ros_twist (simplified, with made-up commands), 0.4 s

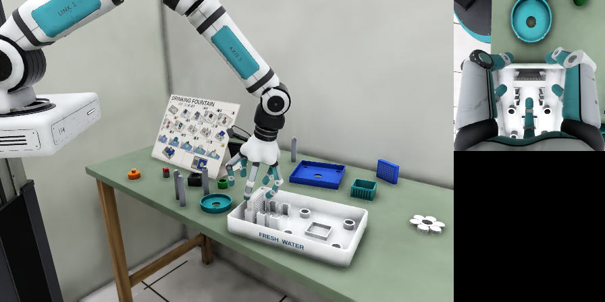R 591 74 102, -23 15 -96, 97 5 -22, 93, tips 0 -55 147, 52 -17 146, 32 44 147, -32 44 147, -52 -17 147. Base. Camera 517 -771 506, 1 94 -34, 100 -3 -4

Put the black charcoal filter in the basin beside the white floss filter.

twist: {linear: {x: -0.064, y: 0.098, z: 0.035}, angular: {x: -0.05, y: -0.04, z: 0.52}}
gripper: {position: 0.092}
thumb: {thumb_x: 0.000, thumb_y: 0.000, thumb_z: 0.000}
index: {index_x: 0.000, index_y: 0.000, index_z: 0.000}
middle: {middle_x: 0.000, middle_y: 0.000, middle_z: 0.000}
ring: {ring_x: 0.000, ring_y: 0.000, ring_z: 0.000}
little: {little_x: 0.000, little_y: 0.000, little_z: 0.000}
cmd_vel: {linear: {x: 0.000, y: 0.000}, angular: {z: 0.000}}
